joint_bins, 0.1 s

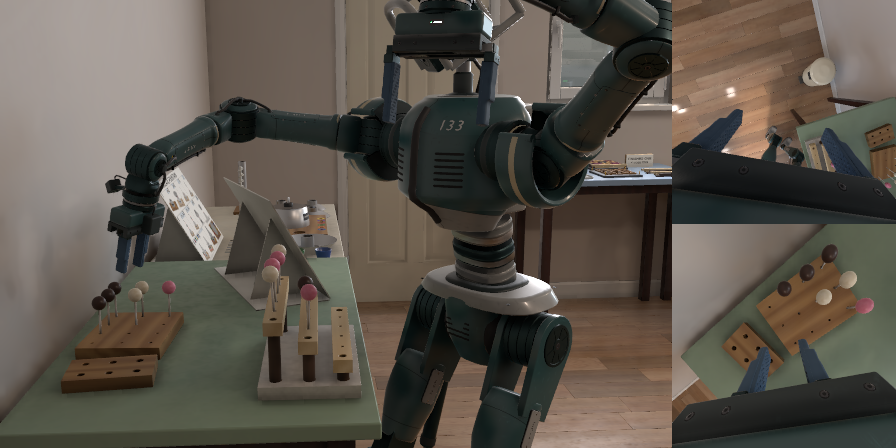R joints 103 45 -114 76 -93 77 -88, 576 -366 194, 13 -23 -97, -87 -48 -1, 40. L joints 152 50 -124 84 -65 103 -129, 451 352 508, 20 8 -98, 42 -91 1, 110. Torso joints 437. Base. Camera 1102 1010 567, -59 -78 -21, -80 60 -2

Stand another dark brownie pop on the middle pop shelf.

122 127 126 112 130 121 111 93 128 128 128 129 128 128 128 255 129 128 128 128
